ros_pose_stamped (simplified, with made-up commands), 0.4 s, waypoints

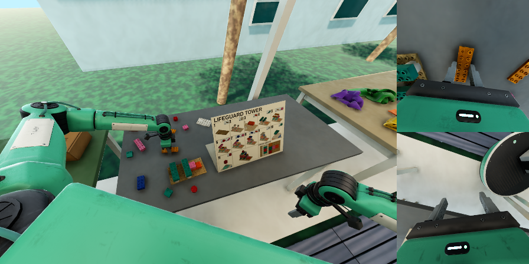R 362 -325 79, 0 -1 -100, -84 54 -1, 80. L 518 299 23, 0 0 -100, 93 36 0, 31. Base. Head 15 48. Camera 131 20 669, 64 17 -74, 26 -97 0
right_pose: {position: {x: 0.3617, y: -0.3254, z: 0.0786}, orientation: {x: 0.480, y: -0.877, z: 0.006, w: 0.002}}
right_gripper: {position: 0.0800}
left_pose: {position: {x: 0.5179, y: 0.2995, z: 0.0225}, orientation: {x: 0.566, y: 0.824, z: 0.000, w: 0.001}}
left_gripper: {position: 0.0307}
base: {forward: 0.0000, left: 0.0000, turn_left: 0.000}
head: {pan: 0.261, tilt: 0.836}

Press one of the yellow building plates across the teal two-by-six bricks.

right_pose: {position: {x: 0.3615, y: -0.3254, z: 0.0787}, orientation: {x: 0.480, y: -0.877, z: 0.006, w: 0.002}}
left_pose: {position: {x: 0.4935, y: 0.2755, z: 0.0817}, orientation: {x: 0.539, y: 0.843, z: 0.000, w: 0.002}}
left_gripper: {position: 0.0003}
base: {forward: 0.0001, left: -0.0002, turn_left: 0.000}
head: {pan: 0.259, tilt: 0.836}
